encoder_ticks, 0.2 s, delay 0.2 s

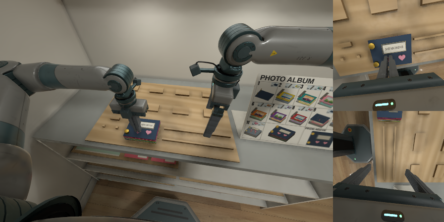R joints 105 32 -89 126 -74 90 13, 447 -101 167, 1 0 -100, 99 -14 1, 128. L joints 89 48 -88 135 91 -89 86, 432 190 61, 0 -4 -100, -2 -100 4, 5. Torso joints 601. Base. Head 9 47. Camera 134 13 526, 67 10 -73, 15 -99 0
3247,2412,1041,3487,1202,3074,2191,128,3062,2594,1046,3588,3079,1038,3028,5,601,0,0,2048,2146,2582

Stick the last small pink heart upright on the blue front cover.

3247,2412,1041,3487,1202,3074,2191,128,3079,2596,1057,3588,3103,1029,3027,7,601,0,0,2048,2146,2582
